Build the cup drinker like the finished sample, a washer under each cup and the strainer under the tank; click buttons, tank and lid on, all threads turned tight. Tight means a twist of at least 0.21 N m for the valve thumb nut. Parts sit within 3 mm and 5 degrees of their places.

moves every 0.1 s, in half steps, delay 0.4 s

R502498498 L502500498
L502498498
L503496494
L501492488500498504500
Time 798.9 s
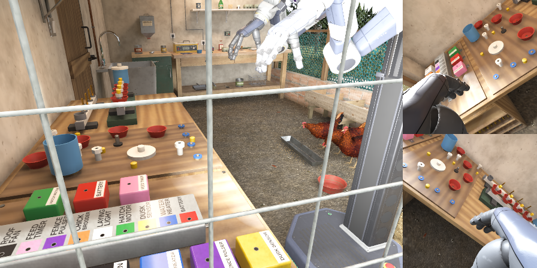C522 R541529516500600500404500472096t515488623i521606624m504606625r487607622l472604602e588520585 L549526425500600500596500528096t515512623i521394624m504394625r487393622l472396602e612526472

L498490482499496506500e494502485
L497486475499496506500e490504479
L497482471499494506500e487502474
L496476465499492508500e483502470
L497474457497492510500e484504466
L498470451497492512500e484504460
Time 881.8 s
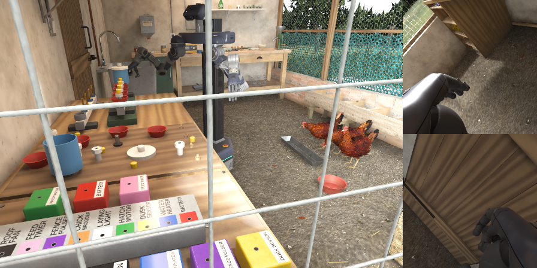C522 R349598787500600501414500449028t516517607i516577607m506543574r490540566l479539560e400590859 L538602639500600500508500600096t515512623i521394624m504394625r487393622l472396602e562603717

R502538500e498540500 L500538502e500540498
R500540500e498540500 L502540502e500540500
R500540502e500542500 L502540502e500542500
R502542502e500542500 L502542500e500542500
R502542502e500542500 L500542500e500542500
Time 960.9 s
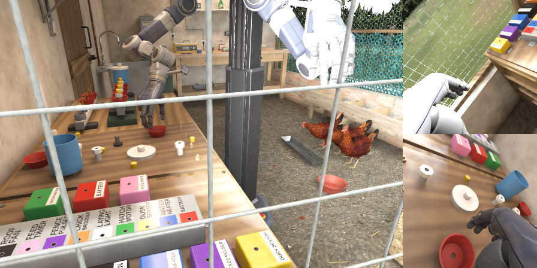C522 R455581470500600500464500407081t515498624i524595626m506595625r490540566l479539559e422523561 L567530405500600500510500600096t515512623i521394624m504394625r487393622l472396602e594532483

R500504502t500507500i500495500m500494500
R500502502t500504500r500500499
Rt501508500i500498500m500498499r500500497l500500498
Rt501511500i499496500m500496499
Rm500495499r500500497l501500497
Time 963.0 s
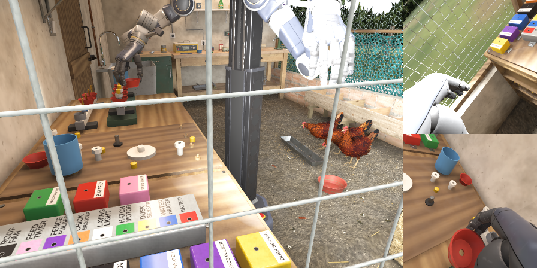C522 R425546504500600500432500427059t515510625i524584626m506584625r490541557l478541552e413514597 L567530405500600500510500600096t515512623i521394624m504394625r487393622l472396602e594532483

R412500599500522500500e551490584
R412502601502522502500e552490572
R412506601502524502500e551494560
R412510599500524500500e547494548
R412514599500522500500e540496537
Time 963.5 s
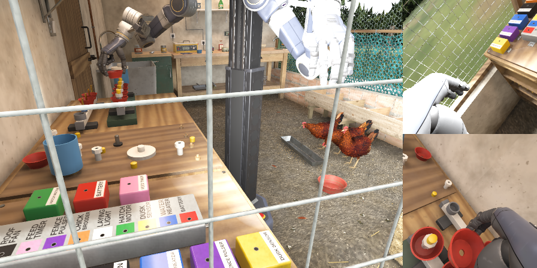C522 R398543533501600499417500444059t515510625i524584626m506584625r490542556l478542551e424511625 L567530406500600500510500600096t515512623i521394624m504394625r487393622l472396602e594532482

R412518599500522500500e533498528
R414522597500522500500e526498521
R416528597500522502500e518498514
R421532592502522502500
R430536581502520502500
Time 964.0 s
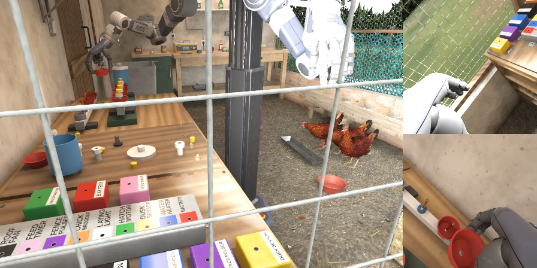C522 R373546561501600500407501464059t515510625i524584626m506584625r490542556l478542551e437510638 L567530406500600500510500600096t515512623i521394624m504394625r487393622l472396602e594532483

R449538561500516502500
R470536537500510500500
R486526518500506500500
hold
hold
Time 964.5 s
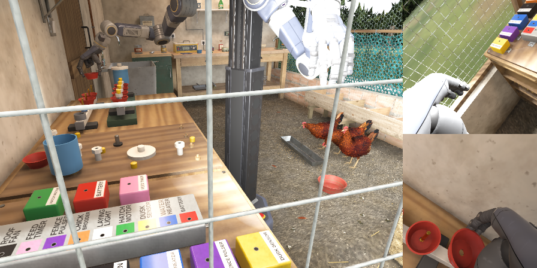C522 R354555582500600500402500480059t515510625i524584626m506584625r490542556l478542551e439511639 L567530406500600500510500600096t515512623i521394624m504394625r487393622l472396602e594532482

hold
hold
hold
hold
R502500500
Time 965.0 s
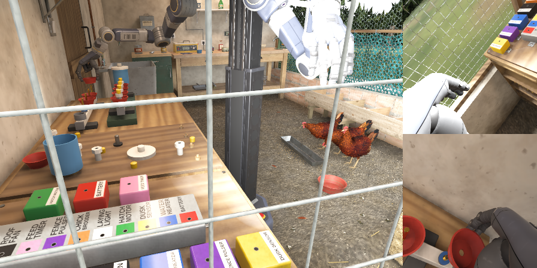C522 R351559585500600500401500484059t515510625i524584626m506584625r490542556l478542551e439513638 L567530406500600500510500600096t515512623i521394624m504394625r487393622l472396602e594532482

Re498494502
hold
R502498500
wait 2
R502502500
R502506498
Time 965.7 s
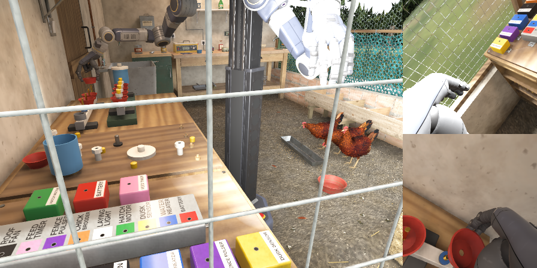C522 R351559585500600500401500484059t515510625i524584626m506584625r490542556l478542551e439512638 L567530406500600500510500600096t515512623i521394624m504394625r487393622l472396602e594532483

R502508498
R502506498
hold
hold
hold
R502506502
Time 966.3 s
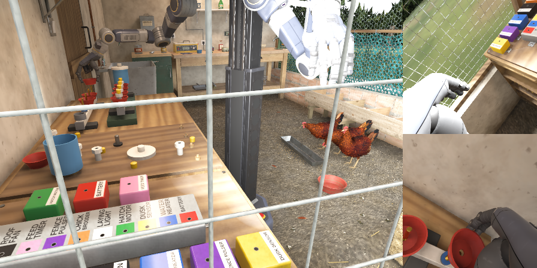C522 R351561585500600500401500484059t515510625i524584626m506584625r490542556l478542551e439513638 L567530406500600500510500600096t515512623i521394624m504394625r487393622l472396602e594532483

R502512502
R502518500
R504524500
R504534500
R502540500
R502540500e503512492
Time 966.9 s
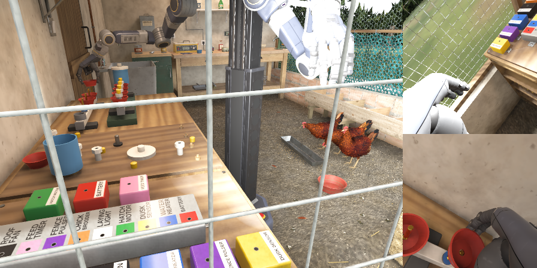C522 R352564585500600500401500484059t515510625i524584626m506584625r490542556l478542551e440514637 L567530406500600500510500600096t515512623i521394624m504394625r487393622l472396602e594532483

R502534500t501512499r500501499
R502518500
R502504502i500495499
Rt500505500i500496500m500495500
Rt500503500i500498500m500496500r500500501l500499501
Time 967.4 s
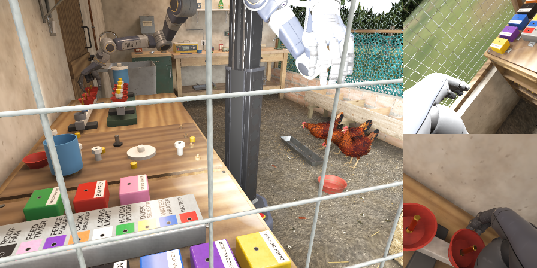C522 R352574584500600500401500484053t515514624i524582626m506583625r490543556l478542551e441518635 L567530406500600500510500600096t515512623i521394624m504394625r487393622l472396602e594532483

Rt500501500i500499500m500497500r500499502l501499502
R504500500t500501500r500499504l501499503
R504500498t500501500i500499500m500498500r500499504l501499503
Rt500501500r500499504l500499503
R502502500i500499500l500499503
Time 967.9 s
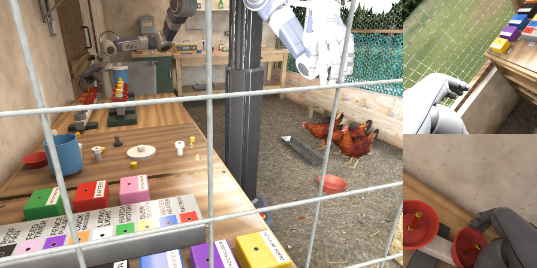C522 R352574585500600500401500484054t515514624i524582625m506583626r490542557l478541552e441518635 L567530406500600500510500600096t515512623i521394624m504394625r487393622l472396602e594532483

R502504500r500500502
R502506500t500501500r500500502
R502504502l500500501
R502504502t501500500
hold
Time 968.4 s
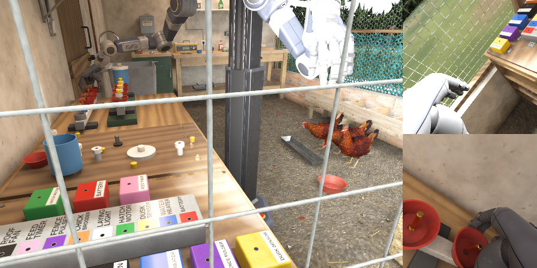C522 R352575584500600500401500484054t515513624i524582625m506582626r490541562l479540557e442519635 L567530406500600500510500600096t515512623i521394624m504394625r487393622l472396602e594532483

Rr500500501l501500501
Rt499501500
hold
Ri499500500m500499500
Rt501500500i499500500
Rt501499500i500501500m500501500
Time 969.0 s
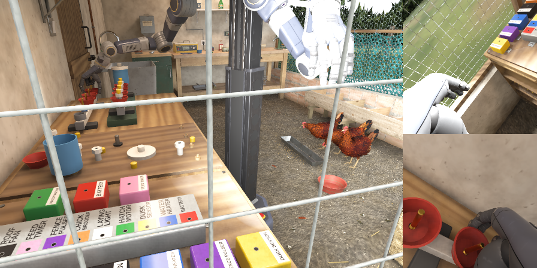C522 R352576584500600500401500484055t515512624i524582625m506582626r490541564l479539558e442519634 L567530406500600500510500600096t515512623i521394624m504394625r487393622l472396602e594532483

Rt501497500i501502500m500502500
R502498500t500496500i501503500m500504500
Rt500495500i500505500m500505500
Rt500489500i500511500m500511500r500500501
Rt500489500l500500501
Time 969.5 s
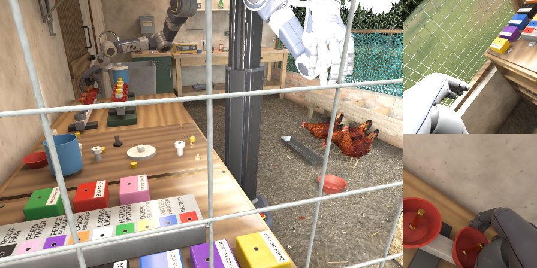C522 R352576584500600500401500484056t516512624i524583625m506583626r490541564l479539558e442519634 L567530406500600500510500600096t515512623i521394624m504394625r487393622l472396602e594532483

Rr500499501
hold
hold
hold
hold
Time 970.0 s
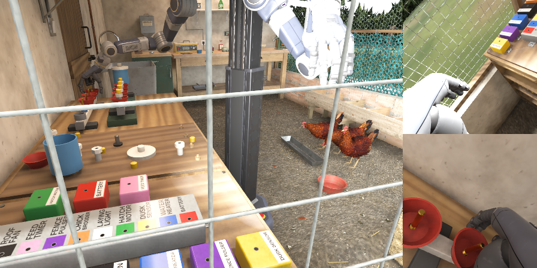C522 R352576584500600500401500484080t515499625i524595625m506595626r490541565l479539559e442519634 L567530406500600500510500600096t515512623i521394624m504394625r487393622l472396602e594532483

R502498502
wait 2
R502498500
R502496500
R502490500
R502470502
R502448500
R514422487500496500500e490468519
R528408469500488500500t500504500i499495500m500497499e488460521
R553418440500482500500t500512500i499488500m500489499e489472511
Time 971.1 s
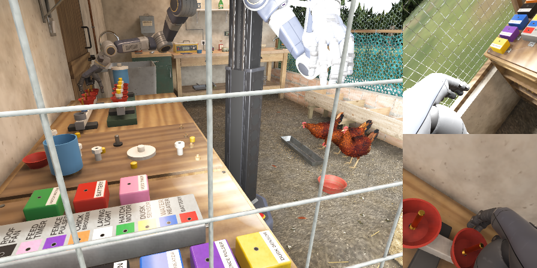C522 R352574584500600500401500484083t515497624i524595625m506596626r490540566l479539559e442518635 L567530406500600500510500600096t515512623i521394624m504394625r487393622l472396602e594532483

R574440414500480500500t500512500i500488500m500488500e488486501
R586460399500480500500t500511500i500488500m500488500e483498490
R589474395500478500500t500510500i500488500m500488500e476504479
R591484394500478498500t500510500i500495500m500493500e469508470
R591488394500478498500t500508500i500495500m500495500e460508461
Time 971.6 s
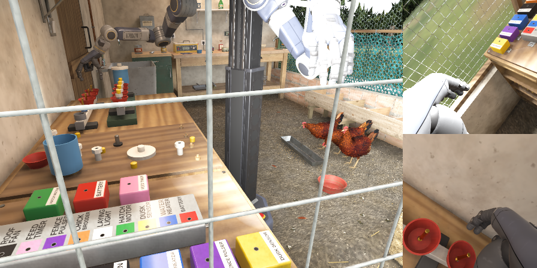C522 R360554574500600500403500475067t515505625i523587625m506588625r490540566l479539559e439511638 L567530406500600500510500600096t515512623i521394624m504394625r487393622l472396602e594532482

R591492394500478500500t500503500m500497500e455510451
R591496396498478500500t500499500i500499500m500499500e453512440
R591500394498478498500t500504499i500497499m500497499e450514428
R589502393500478500500t500502500i500499500m500499500e448512413
R589504393500480500500t500504500i500498500m500498500e453512402
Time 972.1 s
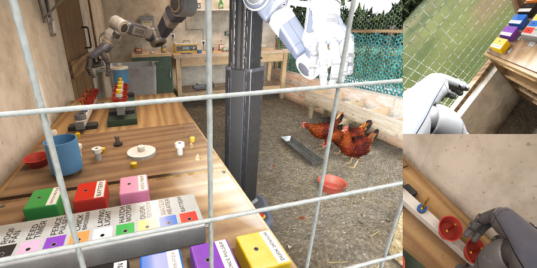C522 R387548542500600501411500454039t515520625i524573625m506574625r490540566l479539559e430513629 L567530406500600500510500600096t515512623i521394624m504394625r487393622l472396602e594532483

R591506396498480500500t499499500i500501500m500500501e460512393
R591508396498478500500i500501500e469510388
R591510396500478500500m500501500e478506381
R591510396500478500500e488502378
R591514396498478500500e500502379
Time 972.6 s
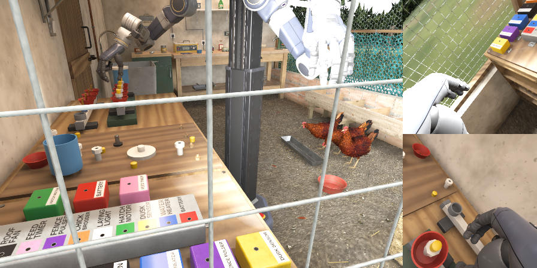C522 R411549512500600500422500437034t515522624i524572625m506572625r490540566l479539559e417516605 L567530406500600500510500600096t515512623i521394624m504394625r487393622l472396602e594532483

R589516395498478500500e512500383
R589518395498478500500e521494384
R589520395498478500500e531492389
R588522397498478500500e540490394
R588524397498478500500e548488399
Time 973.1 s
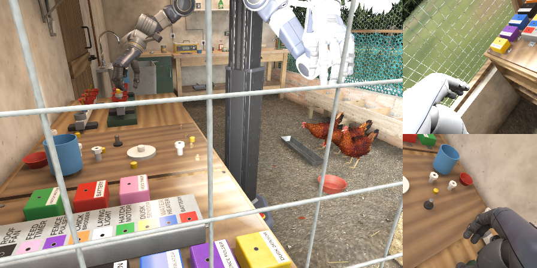C522 R436553483500600501437500422037t515521624i524573625m506573625r490540566l479539559e414517571 L567530405500600500510500600096t515512623i521394624m504394625r487393622l472396602e594532483

R588528397498478500500e557486404
R586532399498478500500e567486409
R582536401498478500500e574486418
R575544412498480500500e577490430
R563546425496482500500e575494444
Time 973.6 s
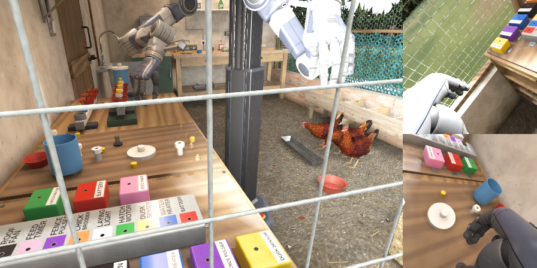C522 R460560454500600501454501411037t515521624i524573625m506573625r490540566l479539559e426514542 L568530405500600500510500600096t515512623i521394624m504394625r487393622l472396602e594532483

R540546450496486500500e556500466
R519538474498490500500
R505522493
R500506500
hold
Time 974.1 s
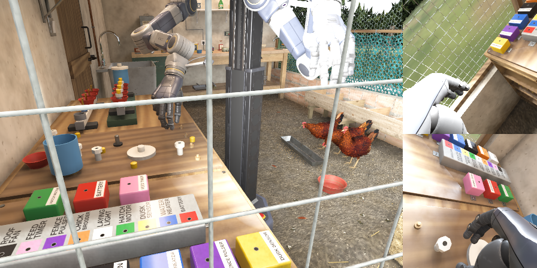C522 R479572431499600501470501404037t515521624i524573625m506573625r490540566l479539559e446511524 L568530405500600500510500600096t515512623i521394624m504394625r487393622l472396602e594532483

hold
hold
hold
hold
R497498506
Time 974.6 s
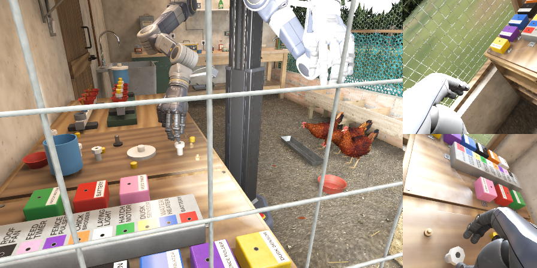C522 R480575430499600500472500404037t515521624i524573625m506573625r490540566l479539559e448512524 L568530405500600500510500600096t515512623i521394624m504394625r487393622l472396602e594532483

hold
R500498504
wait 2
R502514504
R502528504
R502532504
R502526504t500504500i500497500m500496500
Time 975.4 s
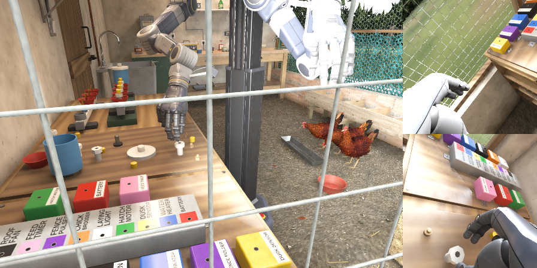C522 R479575430500600500472500404037t515521624i524573625m506573625r490540566l479539559e448512524 L568530405500600500510500600096t515512623i521394624m504394625r487393622l472396602e594532483

R502518504t500505500i500491500m500495500
Ri500496500m500495500
R500500504t500504500i500495500m500495500
Rt500504500i500497500m500495500
Rt500499500i500499500m500499500
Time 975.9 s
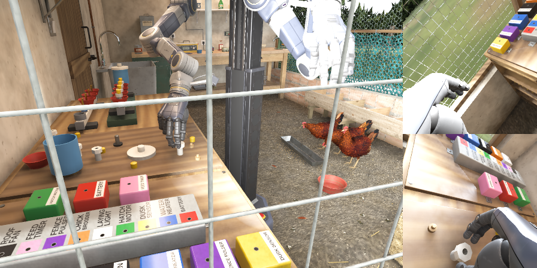C522 R480583430499600500472500404031t515524624i524569625m506570625r490540566l479539559e450515524 L568530405500600500510500600096t515512623i521394624m504394625r487393622l472396602e594532483

R500498502t501504499i500499499m500499499
R500494502t501510498i499497499m500497498r500500498l500500498
R497474506498498498500t501513497i499495499m500495498r500500497
R493450511l501500497
R476426529500498500500t501512497i499493498m500493498r500500497e448482516
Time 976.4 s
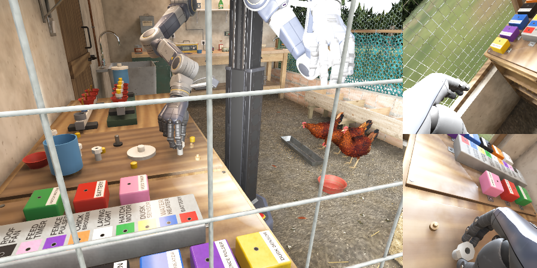C522 R480583430500600500472500404026t515525624i524565625m506566626r490540566l479539559e450515524 L568530405500600500510500600096t515512623i521394624m504394625r487393622l472396602e594532483

R460414552500496500500r500500497l501501498e426480532
R441418574500496500500l500500498e415490555
R427428590502496500500r500500497l500500498e413496573
R420440599502494500500e417500587
R418450603502494500500r499501497l500501498e426500598
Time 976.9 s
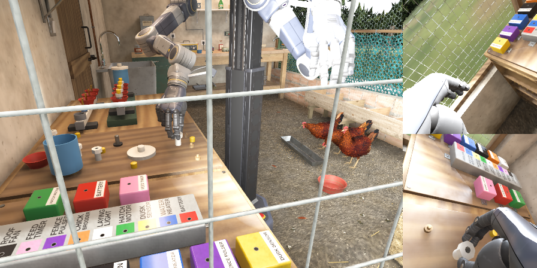C522 R475568436500600499474499403023t515527624i523565625m507565625r491540561l479540555e439512529 L568530405500600500510500600096t515512623i521394624m504394625r487393622l472396602e594532483

R415460607502496500500e435500607
R413466607502496500500e444500616
R413470609502494500500r500501499l500501499e458498622
R413474609502494500500e469494627
R411478608502494500500e481492631
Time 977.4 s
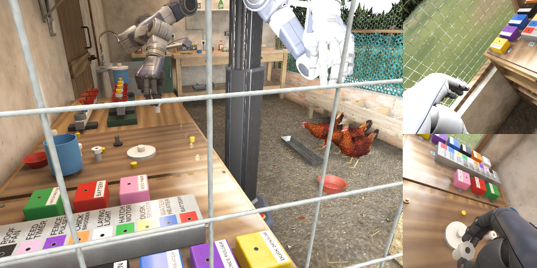C522 R454552462500600499478499402023t515527624i523565625m507565625r490540557l479541552e417512555 L567530405500600500510500600096t515512623i521394624m504394625r487393622l472396602e594532483

R411480608r500502499e495490632
R411484608500496498500e509488632
R411486608500494498500
R411488608502494500500
R413490609
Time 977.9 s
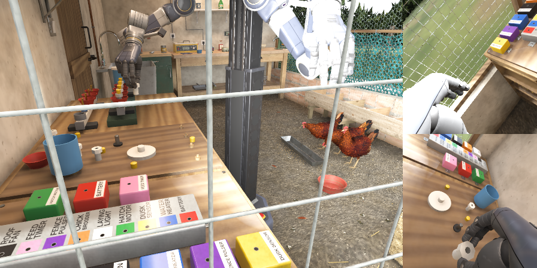C522 R432546488500600499483499401023t515527624i523565625m507565625r490541557l478542551e410511590 L567530406500600500510500600096t515512623i521394624m504394625r487393622l472396602e594532483

R413494609502496500500e542486587
R411496607500494500500e542486575
R411498607500494500500e539490559
R411500607502494500500e535494546
R413502607e526492533
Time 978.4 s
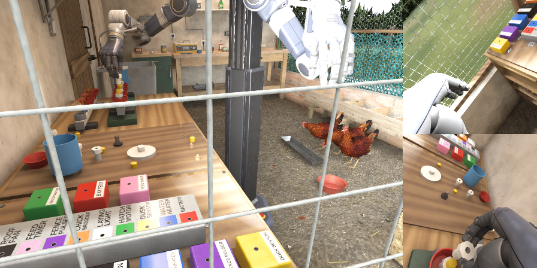C522 R405543520500600500487500401023t515527624i523565625m507565625r490543556l478542551e420508621 L567530406500600500510500600096t515512623i521394624m504394625r487393622l472396602e594532483

R413504607500496500500e519494524
R413508607500494500500e509492513
R413512607502494502500e499488506
R413518607502494502500e490486497
R415524605e479486488
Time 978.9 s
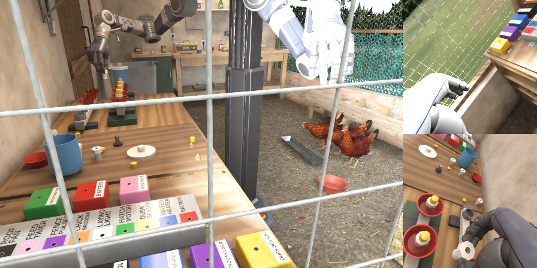C522 R383543546501600500491500400023t515527624i523565625m507565625r490543556l478542551e429507633 L567530406500600500510500600096t515512623i521394624m504394625r487393622l472396602e594532482

R425532594502496500500e474486481
R436538579502496502500e469488476
R456540553500496502500
R476534529
R492520513
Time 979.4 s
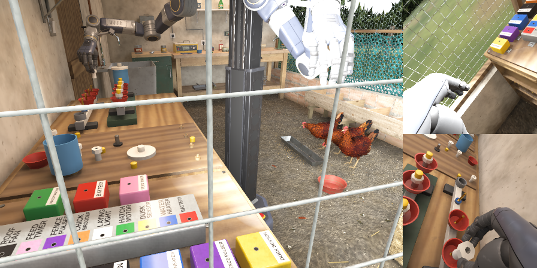C522 R360548575501600499496499400023t515527624i523565625m507565625r490543556l478542551e426503632 L567530406500600500510500600096t515512623i521394624m504394625r487393622l472396602e594532483

hold
R504500502502500500500
hold
R502500500
R500506498
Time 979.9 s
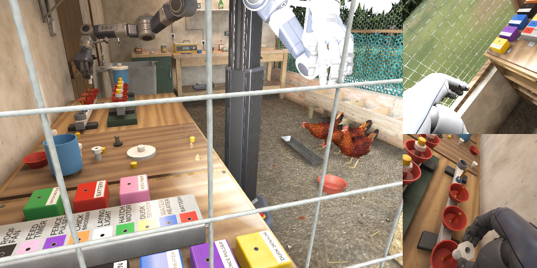C522 R351556585500600499498499400023t515527624i523565625m507565625r490543556l478542551e422503628 L567530406500600500510500600096t515512623i521394624m504394625r487393622l472396602e594532483

R500512498
R502514498
R504516498
R504526500
R502536502
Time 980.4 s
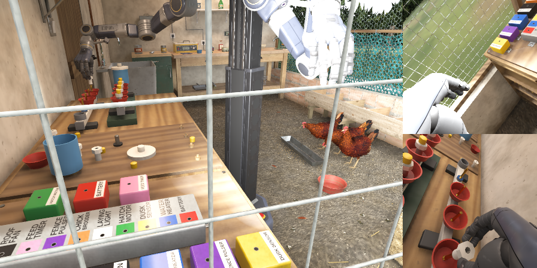C522 R351558585500600500498500400023t515527624i523565625m507565625r490543556l478542551e422504627 L567530406500600500510500600096t515512623i521394624m504394625r487393622l472396602e594532483

R502542500
R502540500
R502524500
hold
Rt500512497i500495499m499495498
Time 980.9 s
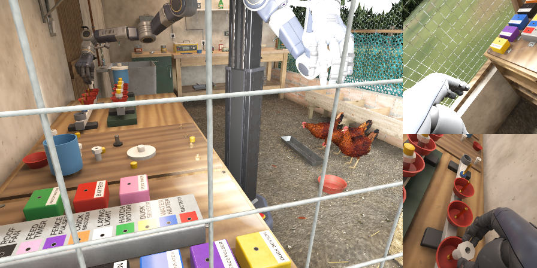C522 R351565585501600500498500400023t515527624i523565625m507565625r490543556l478542551e422508625 L567530406500600500510500600096t515512623i521394624m504394625r487393622l472396602e594532483

R502502502
R502502502500508500500
R502502502500546500500e540516537
R502502502502586500500
R502502502500598500500
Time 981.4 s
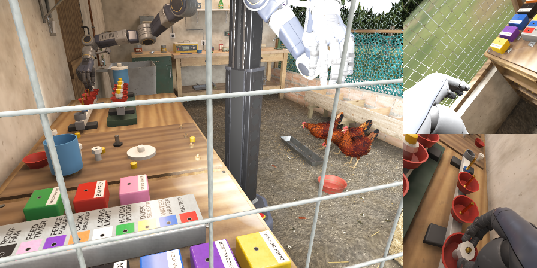C522 R351569585500600500498500400022t515527624i524565625m506565625r490543556l478542551e422509624 L567530406500600500510500600096t515512623i521394624m504394625r487393622l472396602e594532483

R502502500498596500500e567540528
R502502498498592500500e561564497
R500500500500590502500t504511498e552574472
R500500502500590502500
R500500502500592500500
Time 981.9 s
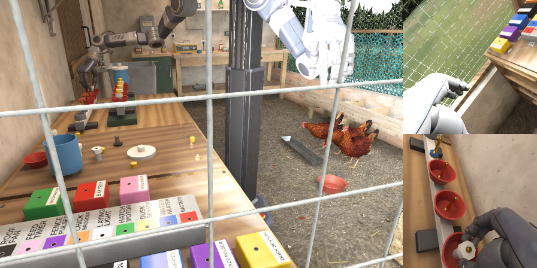C522 R351569585501600500442501418022t513528624i524565625m506565625r490543556l478542551e437516634 L568530406500600500510500600096t515512623i521394624m504394625r487393622l472396602e594532483

R500500500500596500500
R500502500502602500500
R500502502500610500500e457514441
R500500502500618500500
R500500502502620500500e424486425
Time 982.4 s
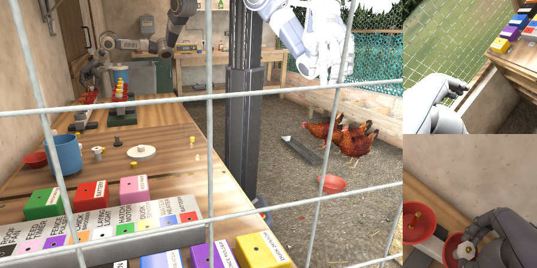C522 R351569585501600500400501499022t514528624i524565625m506565625r490543556l478542551e444530625 L567530406500600500510500600096t515512623i521394624m504394625r487393622l472396602e594532483

R500502502502620500500
R500500502502620500500t503512497i498494499m500495499e421462414
R502500502502610500500t503509498i499496499m500497499
R502500502500568500500t501503500i500499500m500499500
R502500502500514500500t500499500i501501500m500501500
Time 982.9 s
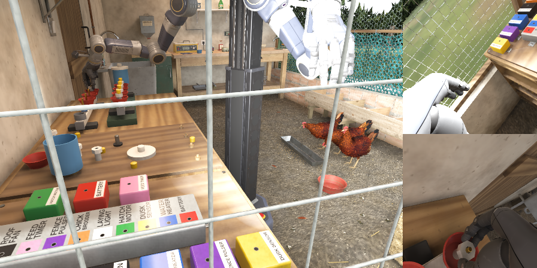C522 R351569585500600499442501581022t514528624i524564625m506565625r490543556l478542551e428530606 L567530406500600500510500600096t515512623i521394624m504394625r487393622l472396602e594532482

R502500504500450500500t500497500i500502500m500502500
R502500504500404500500t500497500i500503500m500503500e556534571
R502498502500386500500t500496500i500505500m500504500
R502498500500382500500t500496500i500505500m500504500r500499502l500498504e575526581
R502500500498380500500t501497500i499504500m500503500r500498506l500499503
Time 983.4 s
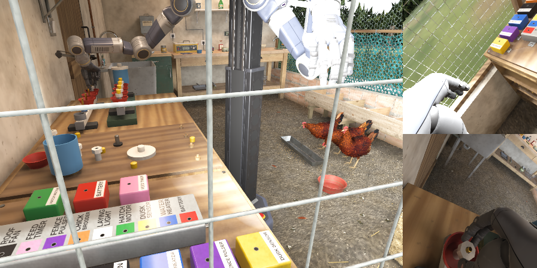C522 R351570585500600500484500599026t514525624i525566625m506567625r490543556l478542551e422527599 L567530406500600500510500600096t515512623i521394624m504394625r487393622l472396602e594532483

R502498500498382502500m501502500r500499504l501498504e566506570
R500496500500390502500r500497504l501499504
R500498500500398502500r500498504l501499504
R500498502498404502500l500500503e508466549
R502498504498410500500
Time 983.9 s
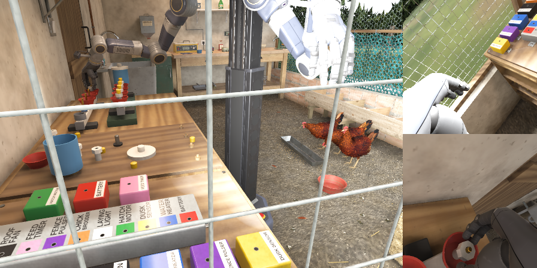C522 R351570585501600500405501531036t515521624i524572625m506572625r490541560l478540555e441532619 L567530406500600500510500600096t515512623i521394624m504394625r487393622l472396602e594532483

R500498504498412500500r500501501l500500501
R500498504498412500500r500501501
R500496504498414500500r500501501
R500496502498410502500t500506500i500495500m500495500
R502498500500400502500
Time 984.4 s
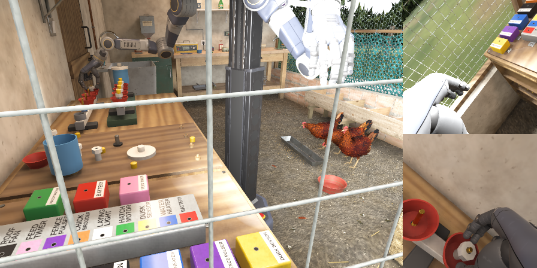C522 R351570585501600501413501452037t515521624i524572625m507572625r490539564l479539559e442524631 L567530406500600500510500600096t515512623i521394624m504394625r487393622l472396602e594532482

R502498500500402502500t500505500i500495500m500495500
R500496498498428500500t500505500i500495500m500495500
R502496500498462500500t500501500i500499500m499500500
R502498502500494502500t500506498i500498499m500499499l500500499e494490501
R502500502502524500500t500511497i499496499m500497499r500500497l500500497
